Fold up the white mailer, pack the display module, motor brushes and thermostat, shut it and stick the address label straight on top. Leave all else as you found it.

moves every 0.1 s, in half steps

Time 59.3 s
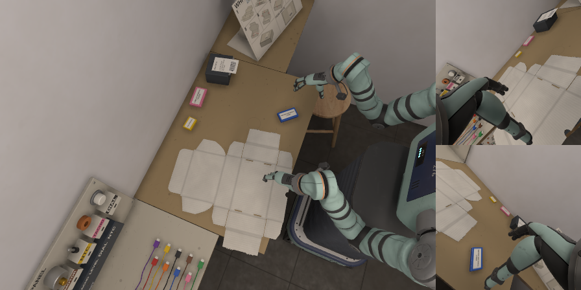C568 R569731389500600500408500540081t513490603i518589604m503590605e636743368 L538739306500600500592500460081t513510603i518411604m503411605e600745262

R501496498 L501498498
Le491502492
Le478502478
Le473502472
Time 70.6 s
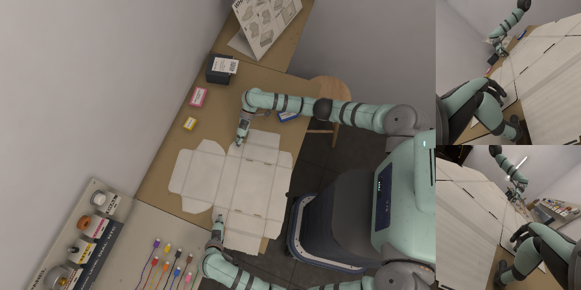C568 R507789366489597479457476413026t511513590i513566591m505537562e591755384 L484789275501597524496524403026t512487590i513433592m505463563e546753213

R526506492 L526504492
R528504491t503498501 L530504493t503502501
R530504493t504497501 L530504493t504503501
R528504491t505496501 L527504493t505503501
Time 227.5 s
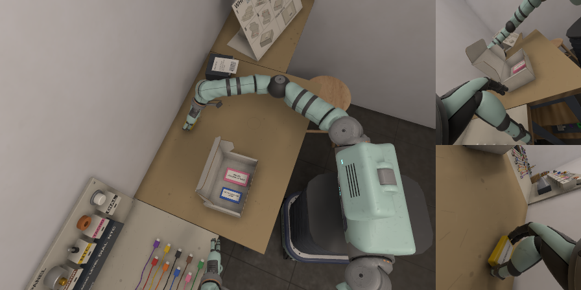C568 R450785389471594517449500414055t513505605i517572605m503573605e546739404 L483762248505598518509517402081t512510603i517411604m504411605e539750183

R539412482500496500500e527452525
R562410474500494500500
R591436469500492500500
R611468467500492500500
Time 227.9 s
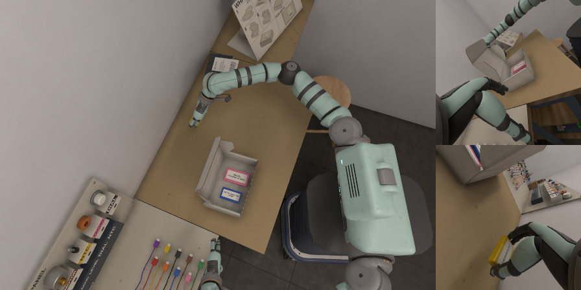C568 R460768385470594517452500412055t513505605i518572605m503573605e557729413 L483762248505598518509517402081t512510603i517411604m504411605e539750183

R618484466498490499500
R621488466498490499500
R620488463499490497500
R617488456499490497500
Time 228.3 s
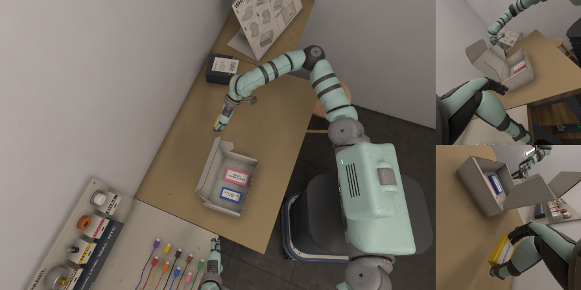C568 R489765377468594515458500409055t513505605i518572605m503573605e578720421 L483762249505598518509517402081t512510603i517411604m504411605e539750183

R607488438498490499500
R597490421497490498500
R585490409498492496500
R570490402499492497500
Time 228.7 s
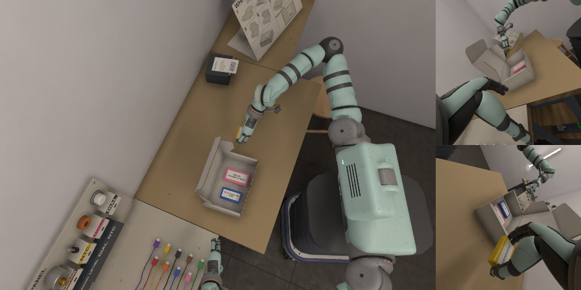C568 R510763361467594512464500407055t513505605i518572605m503573605e589712421 L483762248505598518509517402081t512510603i517411604m504411605e539750183

R532494393e433526495
R492498385498496499500e381550484
R465500383e356560464
R456504392
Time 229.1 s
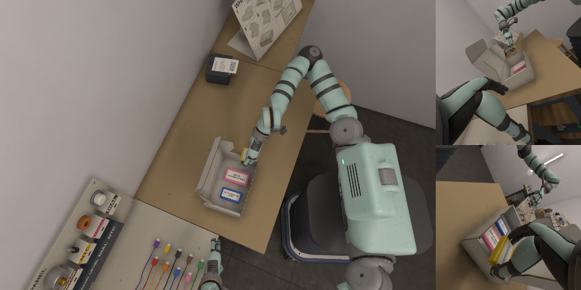C568 R511763337468594512467500406055t513505605i518572605m503573605e568721417 L483762249505598518509517402081t512510603i517411604m504411605e539750183

R451516419
R451526449
R470520477
hold
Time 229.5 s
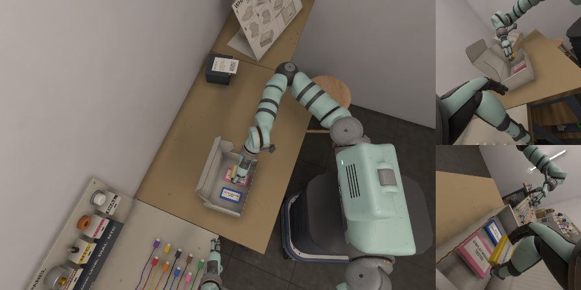C568 R501767324468594511467500406055t513505605i518572605m503573605e552728408 L483762248505598518509517402081t512510603i517411604m504411605e539750183

hold
hold
hold
hold
hold
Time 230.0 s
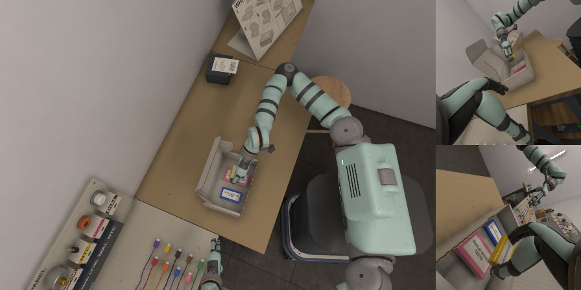C568 R501768324468594511467500406055t513505605i518572605m503573605e552728409 L483762248505598518509517402081t512510603i517411604m504411605e539750183

R501498503
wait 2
R503496499
hold
R503508499 L507496516497502501500t500491501i500505501m500505500
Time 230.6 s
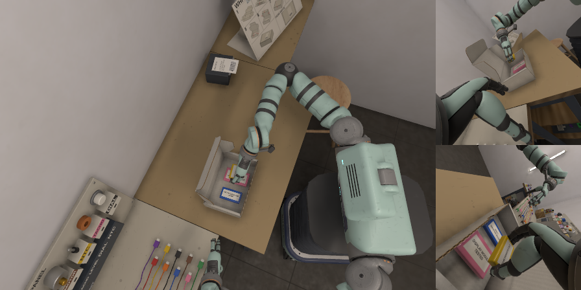C568 R501768325468594511467500406055t513505605i518572605m503573605e552729409 L483762248505598518509517402081t512510603i517411604m504411605e539750183

R503528502 L517496545495502501500
R502542504 L524496566493502503500t500492501i500505501m500505500
R503544502 L525496571492502505500t500494500i500505500m500505500
R503536499 L525496571492502505500t500495500i500505500m500505500
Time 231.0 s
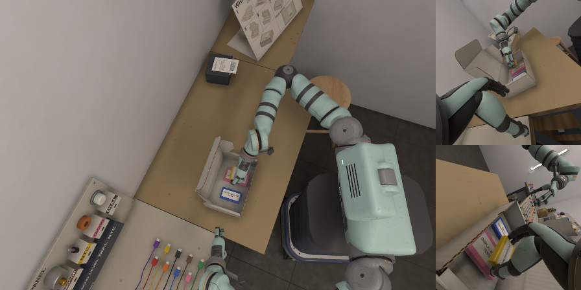C568 R501776325468594511467500406055t513505605i518572605m503573605e552733409 L487762261503599513507512401071t513501604i517417606m504416605e535749188

R503526499 L523494570493502503500t500495500m500505500
R503518499 L524494568493502503500t500494500i500504500m500505500
R503512499 L526496569492502505500t500494500i501505500m500505500
R503508499 L521496555493502503500t500495500m500505500
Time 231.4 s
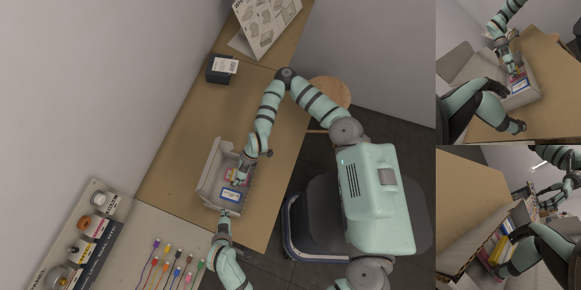C568 R501781325468594511467500406055t513505605i518572605m503573605e552736409 L492762276501600506505506400059t513494604i517423605m504423605e530748196

L511496525t500495500i500505500m500505500
Lt500496500i500505500m500505500
R501496498 Lt500496500i500505500m500505500
Lt500496500i500505500m500505500
